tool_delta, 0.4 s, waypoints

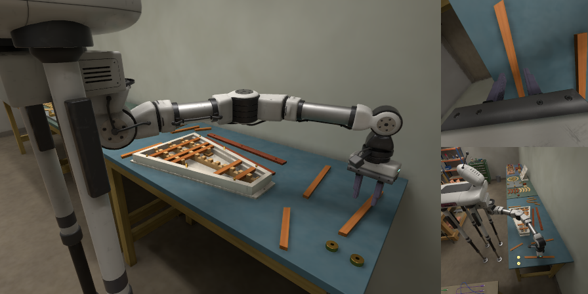R 403 407 596, 0 100 0, -68 0 73, 37. Base. Camera 468, 0 39 92, 100 1 0

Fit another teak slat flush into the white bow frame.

R499500542500500500500 B500500500
